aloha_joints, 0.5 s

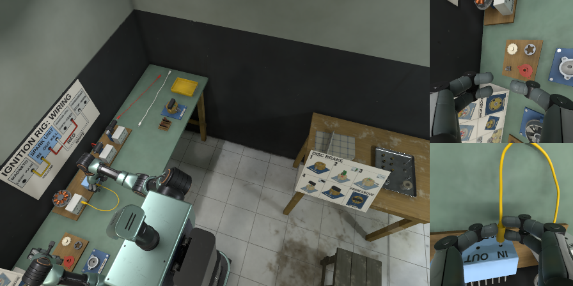R joints 36 2 70 12 -105 -93, 602 -216 64, 1 17 -99, -9 98 17, 5, tips 0 -13 128, 12 9 130, -12 10 130. L joints 19 -8 124 4 -111 5, 545 169 228, 52 -19 -83, -85 -8 -52, 23, tips 0 21 129, 12 -19 131, -12 -19 131. Torso joints 781. Base. Camera -213 82 1433, 18 -49 -85, -94 -33 -1
[0.340, -0.132, 2.157, 0.071, -1.933, 0.079, 0.18, 0.000, 0.021, 0.129, 0.012, -0.019, 0.131, -0.012, -0.019, 0.131, 0.632, 0.038, 1.215, 0.208, -1.830, -1.627, 0.04, 0.000, -0.013, 0.128, 0.012, 0.009, 0.130, -0.012, 0.010, 0.130, 0.781, 0.000, 0.000, 0.000]

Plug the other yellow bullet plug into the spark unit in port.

[0.340, -0.132, 2.158, 0.072, -1.934, 0.079, 0.18, 0.000, 0.021, 0.129, 0.012, -0.019, 0.130, -0.012, -0.020, 0.130, 0.661, 0.033, 1.111, 0.206, -1.769, -1.646, 0.00, 0.000, -0.003, 0.122, 0.012, 0.000, 0.125, -0.012, 0.000, 0.125, 0.781, 0.000, 0.000, 0.000]
